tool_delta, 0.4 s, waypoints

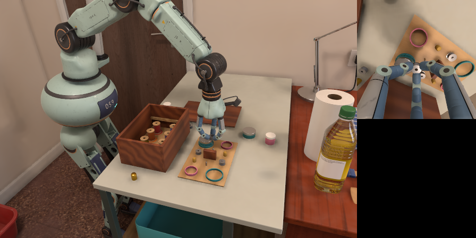R 80 563 808, 0 100 1, -32 1 -95, 15, tips 0 -16 146, 13 7 146, -13 8 146. Base. Camera 1426, -3 52 85, 100 7 0

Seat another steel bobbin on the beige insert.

R511520501500500508486t500515492i481489488m519489488 B500500500
